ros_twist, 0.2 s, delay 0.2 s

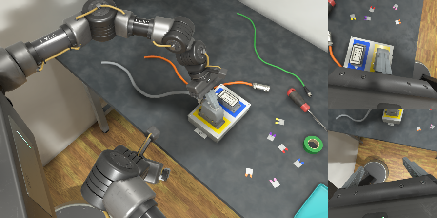R 381 -90 328, 24 35 -91, 75 -66 -5, 110. L 693 93 136, 22 -48 -85, -92 -39 -1, 0. Camera 314 -449 1183, 18 49 -86, 92 -40 -4

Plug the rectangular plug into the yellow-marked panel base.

right_twist: {linear: {x: 0.000, y: 0.000, z: 0.000}, angular: {x: 0.00, y: 0.00, z: 0.00}}
right_gripper: {position: 0.110}
left_twist: {linear: {x: 0.000, y: 0.005, z: 0.003}, angular: {x: 0.00, y: 0.00, z: 0.00}}
left_gripper: {position: 0.000}
